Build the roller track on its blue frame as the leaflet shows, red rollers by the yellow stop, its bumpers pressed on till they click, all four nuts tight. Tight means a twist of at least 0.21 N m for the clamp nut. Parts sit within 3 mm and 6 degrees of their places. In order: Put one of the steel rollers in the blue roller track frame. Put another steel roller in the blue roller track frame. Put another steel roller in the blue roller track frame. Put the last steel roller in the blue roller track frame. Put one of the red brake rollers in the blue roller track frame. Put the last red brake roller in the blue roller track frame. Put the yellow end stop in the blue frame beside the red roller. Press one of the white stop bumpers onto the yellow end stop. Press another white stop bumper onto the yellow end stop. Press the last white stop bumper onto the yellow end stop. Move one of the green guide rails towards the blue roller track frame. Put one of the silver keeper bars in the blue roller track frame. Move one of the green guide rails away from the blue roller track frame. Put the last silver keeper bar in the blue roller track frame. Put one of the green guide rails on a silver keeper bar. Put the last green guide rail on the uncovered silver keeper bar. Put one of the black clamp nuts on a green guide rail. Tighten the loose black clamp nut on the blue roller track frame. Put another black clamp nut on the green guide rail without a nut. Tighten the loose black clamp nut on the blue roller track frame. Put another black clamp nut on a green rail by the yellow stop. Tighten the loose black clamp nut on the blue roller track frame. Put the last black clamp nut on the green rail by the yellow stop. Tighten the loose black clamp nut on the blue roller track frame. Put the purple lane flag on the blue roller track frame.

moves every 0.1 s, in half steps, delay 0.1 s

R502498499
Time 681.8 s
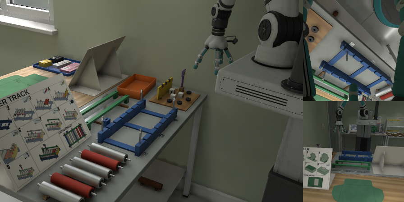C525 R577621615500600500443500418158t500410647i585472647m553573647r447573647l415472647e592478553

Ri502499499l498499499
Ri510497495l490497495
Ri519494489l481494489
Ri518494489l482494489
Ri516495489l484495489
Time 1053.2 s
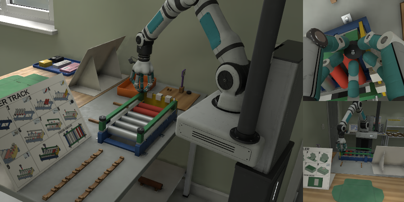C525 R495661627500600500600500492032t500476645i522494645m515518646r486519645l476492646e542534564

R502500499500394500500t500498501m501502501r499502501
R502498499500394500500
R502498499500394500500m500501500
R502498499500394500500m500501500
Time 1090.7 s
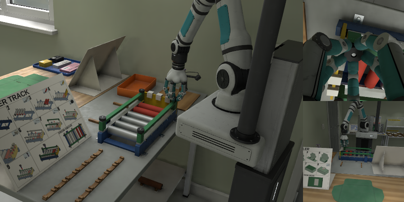C525 R536662608500600499405500468021t500482645i517492645m512515646r488515646l482496646e562519552

R500496500502606499500
R500496500500606500500i464516468
R500496500500606500500
R500496500500606500500
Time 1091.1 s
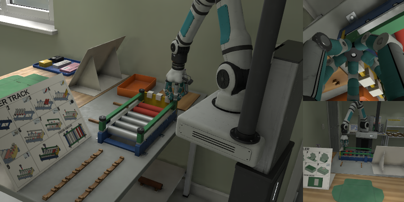C525 R536662608500600500407500536021t500482645i517492645m512515646r488515646l482496646e562519551

R501496502500606500500
R501496502500606500500
R501496502500606500500t500527480i464517468m474469466l540507466
R501496502500606500500
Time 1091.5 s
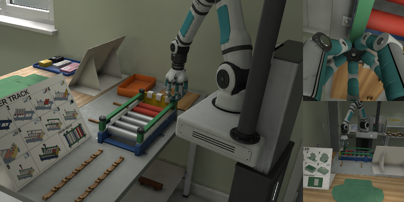C525 R536662608501600500468500595021t500482645i517492645m512515646r488515645l482496646e562519552

R501496502500606500500
R503494500500606500500
R503494500500606500500
R503496500500606500500
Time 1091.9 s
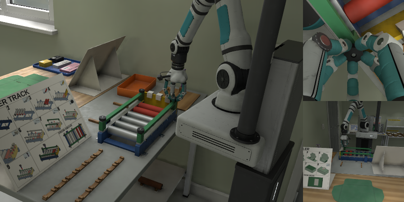C525 R535662608501600499544501590021t500482645i518493645m511515646r488514646l482495646e562519552

R503494500503606500500
R503494500502606499500r526471469l541507466
R503494500500606500500
R503494500500606500500
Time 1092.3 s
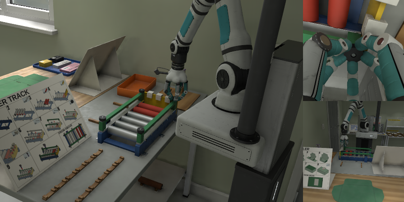C525 R535662608501600499595500532021t500482645i518493645m511515646r488514646l482495646e562519552

R503494500500606500500
R503494500500604500500
R503494500502606499500
R503494500502606499500
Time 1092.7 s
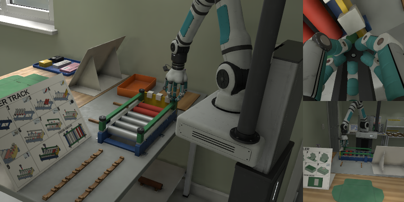C525 R535662608500600499594500465021t500482645i518493645m511515646r488515646l482495646e562519552

R502494499502578499500i465517468m476468466
R502494499500536500500
hold
Rt500522486i471515476m479472474r524476477l535505474
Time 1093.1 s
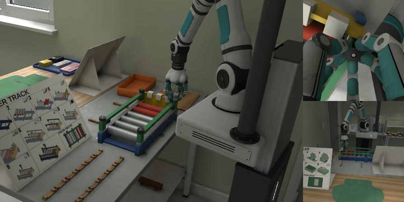C525 R535662608500600499561499421021t500482645i518494645m511515646r487515646l482495646e562519552

Rt500519488i473513480m481475478r521478480l532505478
Rt500510495i486508492m490487491r511489492l517502491
R502492499t500500499i499500500m500499500r500499500l501500500
R502492499500496500500t500500499i500500499m500500499r500500499l500500499
R502492499500490500500t500500499i500500499m500500499r500500499l500500499
R502494499501482502500t500500499i500500499m500500499
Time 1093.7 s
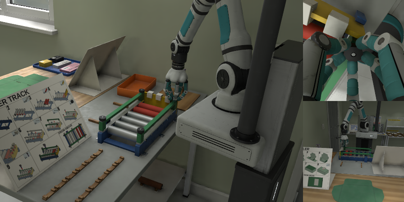C525 R535662608500600499562499422025t500480646i520493646m512517647r486516647l480494647e562519552

R502496499501470502500t500499499i501500499m500500499r500500499l500500499
R503498498500446500500t500497500i503499500m502502500r499503500l497499500
R502498499500418500500t500496500r499503499
R502498499500400500500m502502500l497499500
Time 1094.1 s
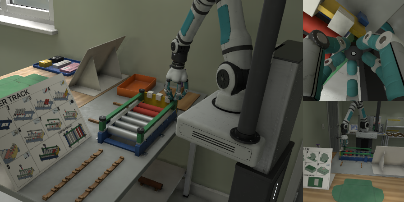C525 R535661608500600499579500439029t500478645i521493645m513518646r485517646l479494646e562518551

R502498499500396500500m501502500r499502500l497499500
R502498499500394500500t500499501i502500500m501502500r500502501
R502500499500394500500t500499501
R502500499498394501500t500499501
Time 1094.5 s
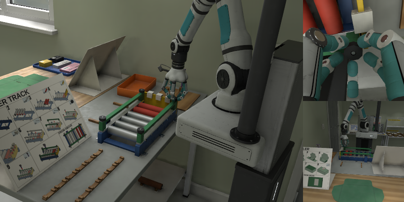C525 R535661608500600499599500510034t500475645i523492646m514520646r484520646l476493646e562518551

R502498499498394501500t500499501i501500501r500501500
R503498500501396502500i501500501
R503498500501396502500m501500500
R502498499500394500500
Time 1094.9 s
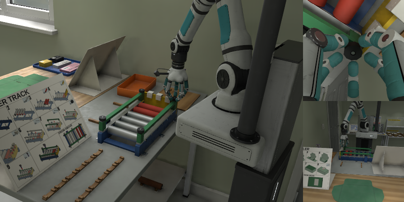C525 R535661608500600500563500578036t500474647i525492646m515521646r484521646l475492647e562518551

R502498499500394500500
R502500499500394500500
R502500499498394501500
R502498499498394501500
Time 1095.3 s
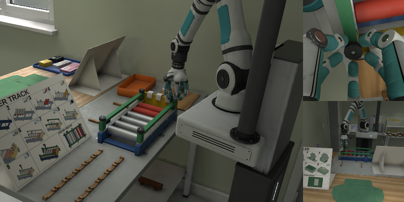C525 R536661608500600500490500599037t500474647i525492647m516521646r484521646l475492647e562518551

R502498499500394500500
R502498499500394500500
R502498499500396500500
R502498499501396502500
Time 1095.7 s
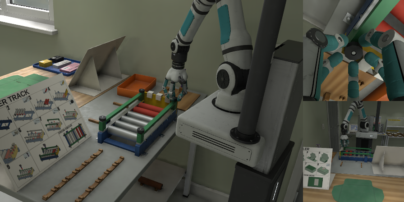C525 R536661608500600499422501563037t500474647i525492647m516521646r484521646l475492647e562518551

R502498499501394502500
R502498499500394500500
R502498499500394500500
R500500500500394500500
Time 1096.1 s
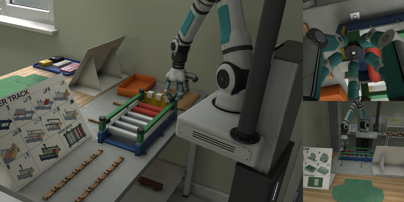C525 R536661608500600500400500500037t500474647i525492647m516521646r484521646l475492647e562518551

R503500500500394500500
R502498499500394500500
R502498499500396500500
R502498499500396500500
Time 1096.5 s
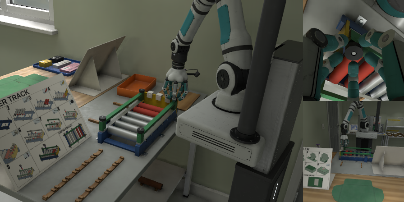C525 R536661608500600500437500422037t500474647i525492647m516521646r484521646l475492647e562518551

R502498499498394501500
R502500499500412503500
R502504499501440502500
R502506499500466500500
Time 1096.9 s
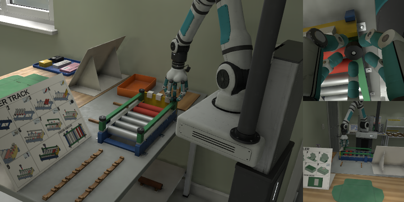C525 R535661608500600499499499400037t500474647i525492647m516521646r484521646l475492647e562519551

R502502499500486500500
hold
hold
Rm500501500
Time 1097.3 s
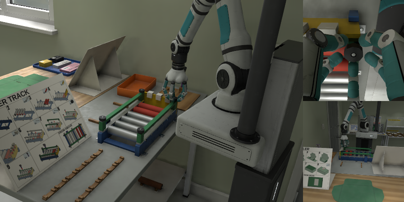C525 R535662608500600499520499402037t500474647i525492647m516521646r484521646l475492647e562519552

R502498499500502500500t500504500i496501500m498498500r502498500l504501500
R502498499500504500500t500505500i495502500m496495500r504495500l505501500
R502498499500506500500t500505500i495502500m494492500r506493500
R502500499500516500500t500505500i495502500m497496500r503496500l505501500
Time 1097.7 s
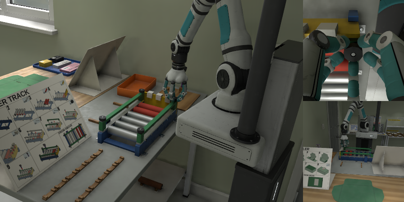C525 R536662608500600499519499402032t500477647i523493647m514520646r485520646l477493647e562519552

R502500499500552500500t500501500i495501500r503496500l505502500
R501500502500586500500t500512493i485505491m491487491r509487491l515505491
R503500500500602500500t500523486i471510479m481475479r517474479l529509479
R502498499500606500500t500527482i466512471m478470472r520469471l534510472
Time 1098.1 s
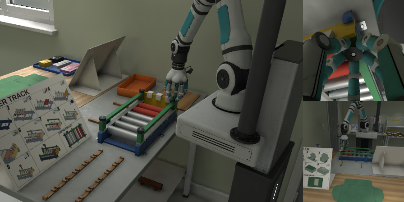C525 R536662608500600499483499401025t500479647i519494647m512516647r489517647l481494647e562519552

R502496499500606500500t500528481i465512470m477469470r521467469l536510470
R500496500502606499500t500528480i464514468m477469468r520466467l537510468
R501496502502606499500l538509468
R501496502500606500500t500528480m476469468
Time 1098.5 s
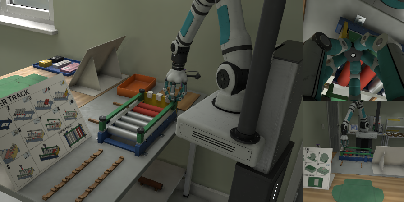C525 R535662608500600500413500450022t500481646i517493645m512514645r491517645l482496645e562519552

R501496502500606500500i465515468
R503496500500606500500i465516468r518465468
R503496500500606500500
R503494500500608500500
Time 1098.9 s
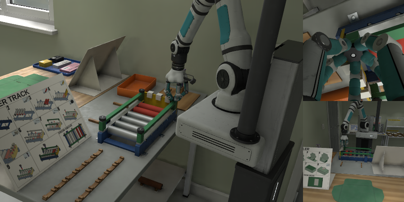C525 R535662608500600500403500526022t500481645i517493645m511515645r491517645l482495645e562519552

R503494500500608500500
R503496500500606500500
R503494500500606500500i465517468m476470468r517464467l538508468
R503494500500606500500
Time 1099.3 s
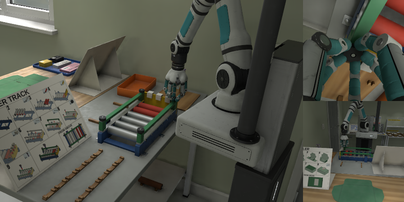C525 R535663608500600500451500587022t500481645i517493645m511515645r491517645l482495645e562519552

R503494500500606500500
R503494500500606500500
R503494500500606500500
R503494500500606500500
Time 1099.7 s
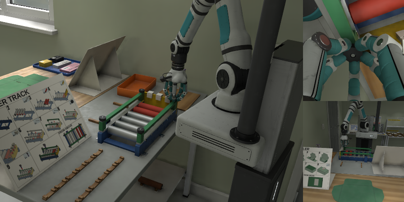C525 R535663608500600499526500596021t500481646i517494645m510515645r490516645l482494646e562519552

R503494500500606500500
R504494499500606500500
R503494498500606500500
R502494499502606499500i466517469m478469469r518464467
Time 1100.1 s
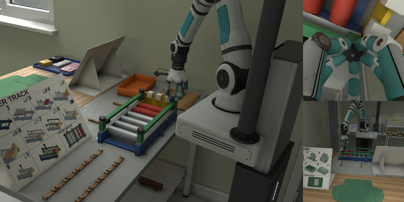C525 R535663608500600499582500558021t500481646i517494645m510515645r490516645l482494646e562519552

R502494499502606499500
R502494499500606500500
R502494499500606500500
R502494499500606500500
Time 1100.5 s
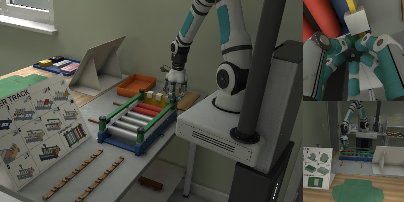C525 R536663608500600499599500483021t500481646i517494645m510515645r490516645l482494646e562519552

R502494499500606500500
R502494499500580500500
R502494499502536499500m479469469r517464467l538510467
hold
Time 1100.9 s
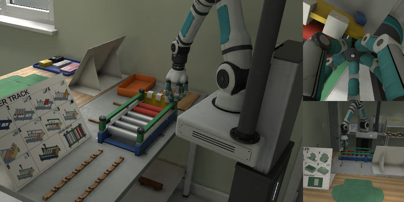C525 R536663608500600499563500423022t500481646i517494645m510515645r489516646l482494646e562519552

R500494500500500500500
hold
Rt500527481i467514471m480469471r519465468l537511469
Rt500514493i483509489m490483489r510481488l520506488
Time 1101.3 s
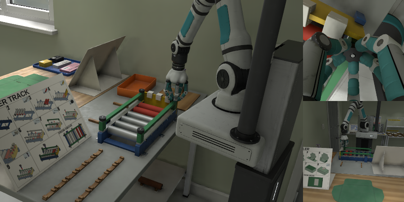C525 R536663608500600499560500420022t500481645i517495645m509516645r489516646l482494646e562519552

R500490497500498500500t500499500i499500500m500499500r501500500l501500500
R500490497500496500500i501500500m501500500r500500499l500499500
R502490499500492500500m500500499r500500499l500500499
R502490499500482500500t500500499i500500499m500500499l500500499
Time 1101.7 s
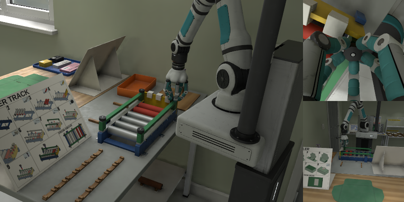C525 R536662608500600499562500422027t500478646i519494647m511517646r488518646l480493647e562519552

R502494499500470500500t500499499i500500499m500500499r499500499l499500499
R502498499500446500500t500497499i503499499m502502499r498502499l497499499
R502500499500418500500t500497500r498503500l497499500
R502500499500400500500t500499500i502499500r499502500
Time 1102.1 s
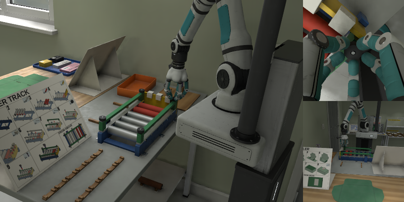C525 R536661608500600499583500445029t500477645i520494645m512519645r487518645l478492645e562518551

R502500499500394500500t500499501i503499501m502501501r499502501l498500501
R502500499498394501500t500499501i503499501m502501501r499501501
R502498499498394501500t500498501i503499501m502501501l498500501
R502498499501394502500r499501501
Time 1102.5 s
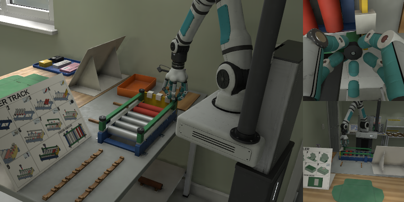C525 R535661608500600499598500519034t500475646i523493646m514520646r486521646l476492646e562519551

R502498499501394502500
R502498499500396500500
R502498499500396500500m501501500
R502500499498394501500
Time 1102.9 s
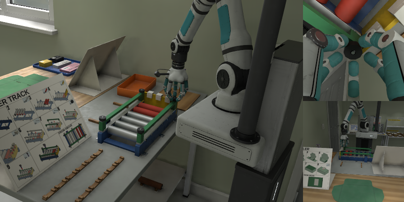C525 R535661608500600500564500577035t500474647i524492646m515520646r485521647l475492647e562518551

R502498499498394501500
R503498500500394500500
R502498499500394500500
R502500499500394500500
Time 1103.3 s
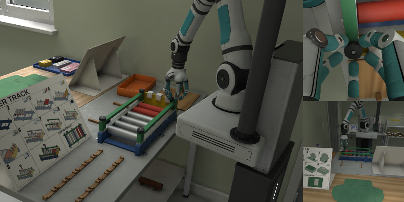C525 R536661608500600499491501600036t500474647i525492646m516521646r485521647l475492647e562518551

R502498499501394502500
R502498499500394500500
R502498499500394500500
R502500499500394500500
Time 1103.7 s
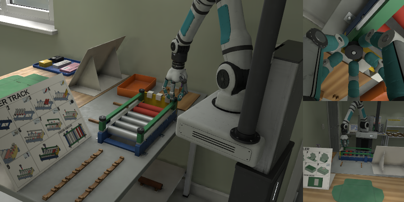C525 R536661608500600500423500564036t500474647i525492646m516521646r485521647l475492647e562518551

R502498499498394501500
R502498499498394501500
R503498500501396502500
R502500499501396502500
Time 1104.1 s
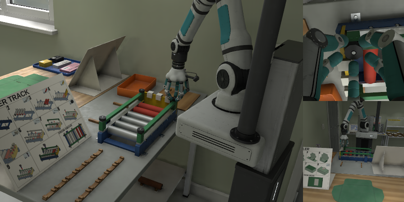C525 R536661608500600499402500480036t500474647i525492646m516521646r485521647l475492647e562518551

R502498499500394500500
R500498500500394500500
R500498500500394500500
R502498499500394500500
